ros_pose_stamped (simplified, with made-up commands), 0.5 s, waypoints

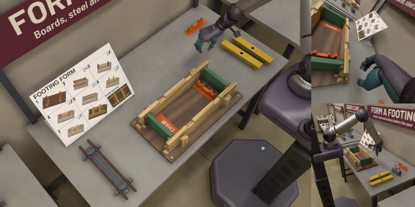R 546 -17 972, 4 7 -100, 49 87 8, 30, tips 15 24 124, 23 69 125, 6 70 126, -10 40 66, -22 39 60. Base. Camera -44 867 2154, 38 -35 -85, -69 -72 -1
pose: {position: {x: 0.5462, y: -0.0168, z: 0.9721}, orientation: {x: 0.253, y: 0.967, z: 0.038, w: 0.010}}
gripper: {position: 0.0302}
thumb: {thumb_x: 0.0147, thumb_y: 0.0242, thumb_z: 0.1243}
index: {index_x: 0.0235, index_y: 0.0690, index_z: 0.1254}
middle: {middle_x: 0.0062, middle_y: 0.0697, middle_z: 0.1256}
ring: {ring_x: -0.0100, ring_y: 0.0402, ring_z: 0.0658}
little: {little_x: -0.0215, little_y: 0.0387, little_z: 0.0598}
base: {forward: 0.0000, left: 0.0000, turn_left: 0.000}

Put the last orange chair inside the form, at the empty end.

pose: {position: {x: 0.6798, y: -0.1363, z: 0.9713}, orientation: {x: 0.539, y: 0.836, z: 0.087, w: 0.059}}
gripper: {position: 0.0304}
thumb: {thumb_x: 0.0148, thumb_y: 0.0239, thumb_z: 0.1244}
index: {index_x: 0.0233, index_y: 0.0692, index_z: 0.1254}
middle: {middle_x: 0.0061, middle_y: 0.0697, middle_z: 0.1256}
ring: {ring_x: -0.0101, ring_y: 0.0402, ring_z: 0.0655}
little: {little_x: -0.0213, little_y: 0.0387, little_z: 0.0598}
base: {forward: 0.0001, left: 0.0001, turn_left: 0.000}
